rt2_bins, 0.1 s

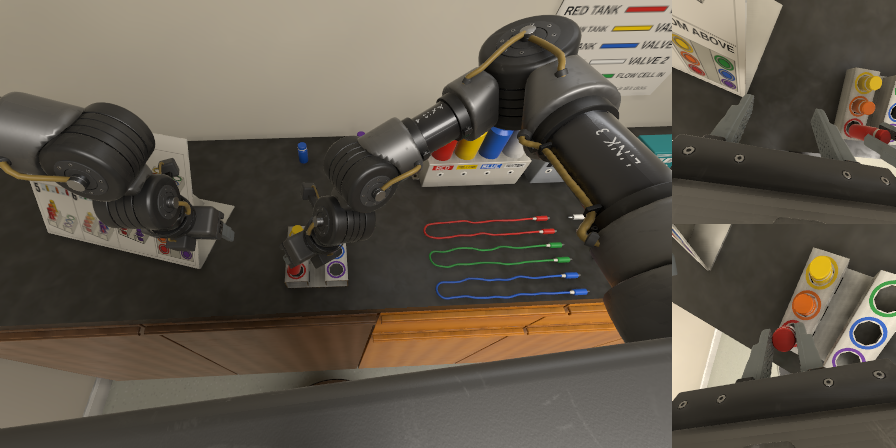R 419 38 99, 23 42 -88, 52 -82 -26, 26. L 457 201 147, 34 -5 -94, -15 -99 0, 70. Base. Head -7 56. Camera 121 -8 645, 55 -7 -83, -12 -99 0

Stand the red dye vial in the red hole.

0 128 127 126 128 126 130 222 128 128 128 128 128 128 93 128 128 128 128 128
